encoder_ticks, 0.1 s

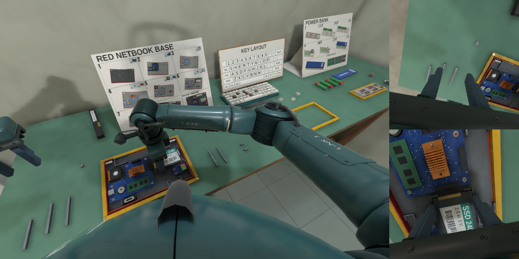R joints 69 0 -85 84 -111 91 153, 396 93 839, 0 2 -100, 94 34 1, 69. L joints 118 91 -111 125 -87 96 60, 323 390 972, 0 0 -100, 44 -90 0, 43. Torso joints 375. Base. Head -5 48. Camera 108 -7 1301, 67 -6 -74, -9 -100 0
2838,2042,1076,3000,788,3084,3789,69,3387,3085,783,3468,1061,3138,2735,43,375,0,0,2048,1992,2594

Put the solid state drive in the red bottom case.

2838,2042,1076,3000,788,3084,3789,84,3387,3084,783,3468,1061,3138,2735,43,375,0,0,2048,1993,2593
